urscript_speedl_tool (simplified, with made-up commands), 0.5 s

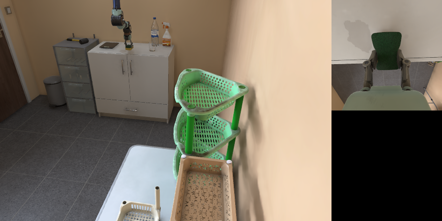R -392 734 2534, 3 98 20, 98 0 -17, 47. Base. Camera 804, 0 52 86, 100 0 0

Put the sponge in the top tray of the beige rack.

speedl(in_tool([-0.047, 0.076, -0.086, 0.00, 0.00, 0.00]), a=5)
rq_move(135)
set_base([0.000, 0.000, 0.000])
